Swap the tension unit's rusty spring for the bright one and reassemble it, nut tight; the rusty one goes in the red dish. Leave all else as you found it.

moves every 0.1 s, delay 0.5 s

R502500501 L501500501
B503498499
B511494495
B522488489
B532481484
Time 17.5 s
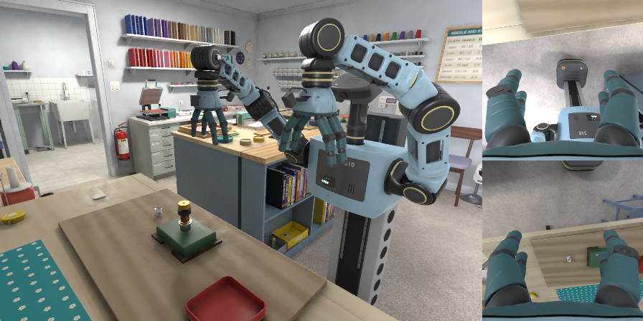C518 R476542446500600500560500420112t519434631i519566631m481566631r481434631e518524499 L537537386500600500440500580112t519566631i519434631m481434631r481566631e605515400

B540476481
R496501502 B546473478
B550471476
B551470475
B549470476
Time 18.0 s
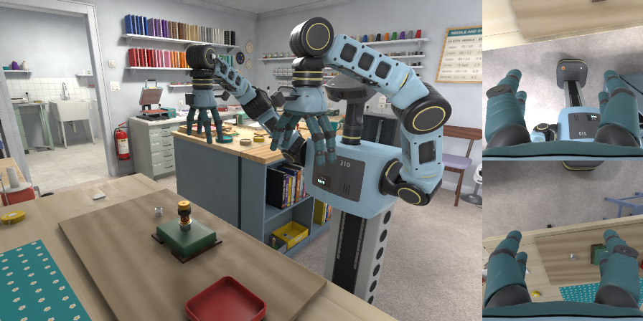C518 R464542449500600500557500418112t519434631i519566631m481566631r481434631e509524500 L522537387500600500443500582112t519566631i519434631m481434631r481566631e593515399

B545473478
B540477481
B532482485
B522487489
B511493494
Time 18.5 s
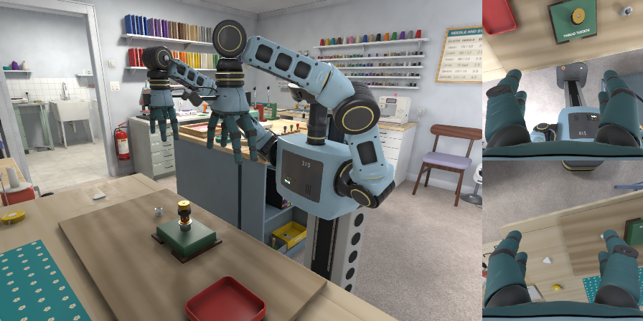C518 R429542460500600500550500413112t519434631i519566631m481566631r481434631e480524506 L482537393500600500450500587112t519566631i519434631m481434631r481566631e556515398

hold
hold
hold
hold
hold
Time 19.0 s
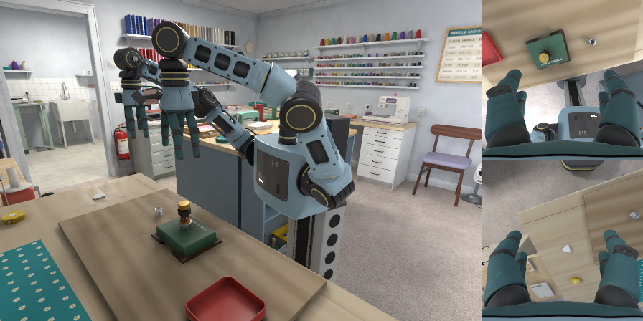C518 R413542466500600500546500411112t519434631i519566631m481566631r481434631e464523512 L463537397501600500454500589112t519566631i519434631m481434631r481566631e534515399

hold
hold
hold
hold
hold
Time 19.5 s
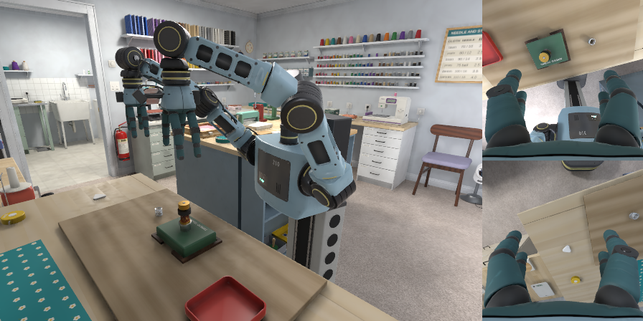C518 R414542466500600500546500411112t519434631i519566631m481566631r481434631e464524511 L464537397500600500454500589112t519566631i519434631m481434631r481566631e534515399

L501501499500503500500t500499500i500501500m500501500r500499500
L506505493500516500500t500488500i500512500m500512500r500488500e504505483
L511510486500531500500e509509470
L515516478500546500500t500489500i500511500m500511500r500489500
L515520474500555500500t500489500i500511500m500511500r500489500
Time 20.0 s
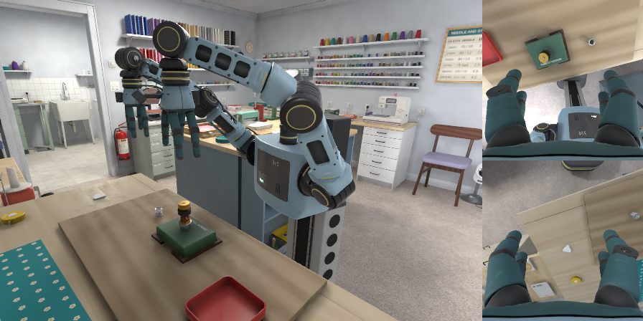C518 R414542466500600500546500411112t519434631i519566631m481566631r481434631e464524511 L465537397500600500454500589112t519566631i519434631m481434631r481566631e534515399

L514523474500560500500t500489500i500511500m500511500r500489500
L511524475500562500500t500489500i500511500m500511500r500489500e513514471
L507526479500562500500t500489500i500511500m500511500r500489500e510513476
L503528483500561500500t500489500i500511500m500511500r500489500e506514480
L499527488500557500500t500489500i500511500m500511500r500489500e501515482
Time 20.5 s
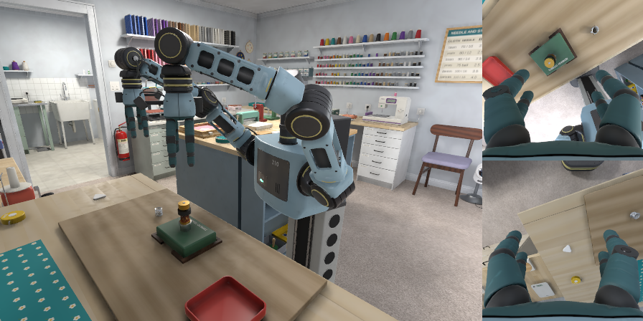C518 R414542466500600500546500411112t519434631i519566631m481566631r481434631e464524511 L469543389500600500510500600084t519549631i519449632m481449632r481551631e538518388

L497524493500549500500t500489500i500511500m500511500r500489500e497515486
L497516497500533500500t500495500i500511500m500511500r500489500e496510492
Lt500495500i500505500m500505500r500495500
Lt500498499i500502499m500502499r500498499
Lt500493498i500508498m500508498r500492498
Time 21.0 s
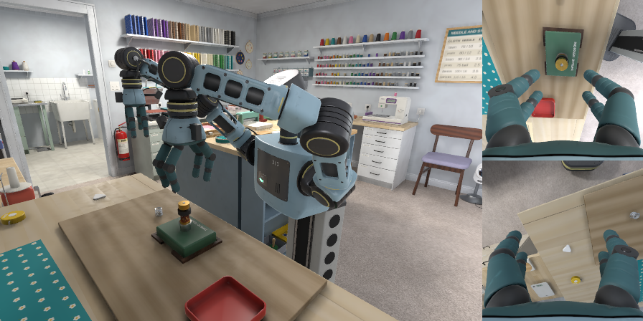C518 R414542466500600500546500411112t519434631i519566631m481566631r481434631e464524511 L470554381500600500580500560055t519534631i519463632m481463632r481537632e543524376

Lt500499500i500502500m500502500r500498500
Li500501500m500501500r500499500
hold
L502499501
hold
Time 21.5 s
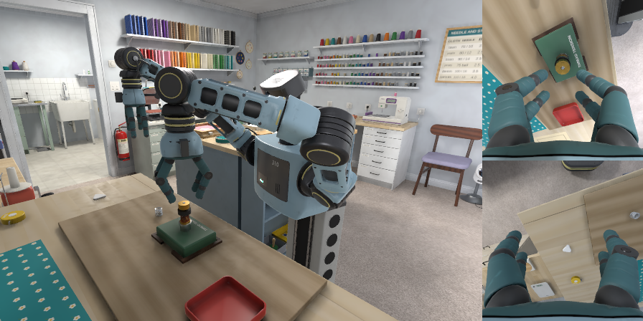C518 R414542466500600500546500411112t519434631i519566631m481566631r481434631e464524511 L469558380500600500594500535037t519526631i519473631m481473631r481527631e542527374

L502499502
hold
L501499501
hold
hold
L499510499500509500500t500497499i500503499m500503499r500497499
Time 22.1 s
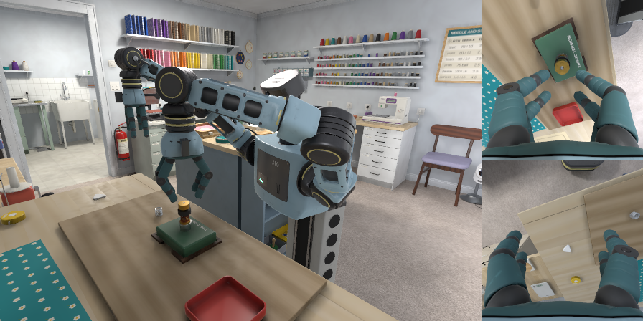C518 R414542466500600500546500411112t519434631i519566631m481566631r481434631e464524511 L470558380500600500594500535036t519526631i519474631m481474631r481526631e543527374

L498520498500516500500t500492498i500512497m500512497r500488497
L498526498500518500500t500497499i500505499m500505499r500496499
L498524499500514500500t500492498i500512497m500512497r500488497
L500515500t500503501i500496502m500496502r500504502
Li500495502
Lt500505502i500494502m500493502
L501500501t500502501
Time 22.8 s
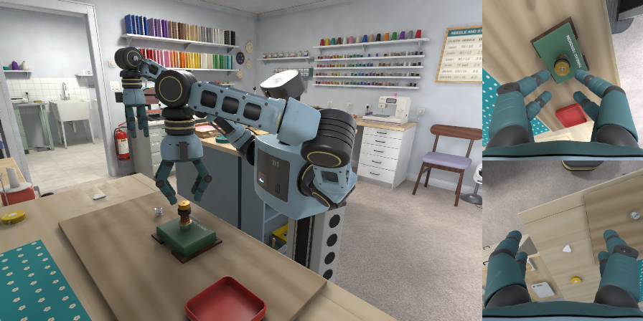C518 R414542466500600500546500411112t519434631i519566631m481566631r481434631e464524511 L469563380500600500598500522024t519520630i519481629m481481629r481519629e542529372

Li500499500
Lt500493500i500507500m500505500r500495500
Lt500489500i500511500m500510500
Lt500494500i500505500m500505500r500495500
Lt500499499i500501500m500505500r500495500
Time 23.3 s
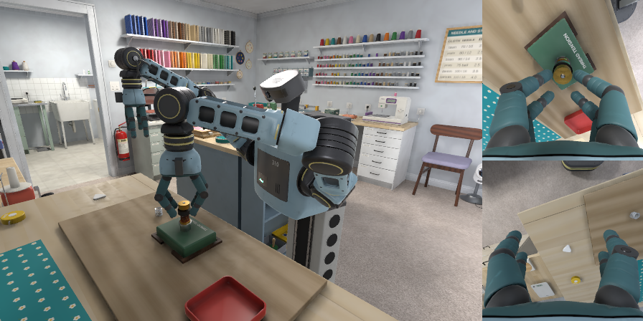C518 R414542466500600500546500411112t519434631i519566631m481566631r481434631e464524511 L469567379500600500599500515032t519524631i519476631m481477631r481523631e543531371

Lt500500499m500503500r500495500
Lt500490497i500513496m500510497r500491497
Lt500478491i500531486m500526487r500475487
Lt500468483i500543472m500537474r500464474
L501499501500498500500m500529478r500470478
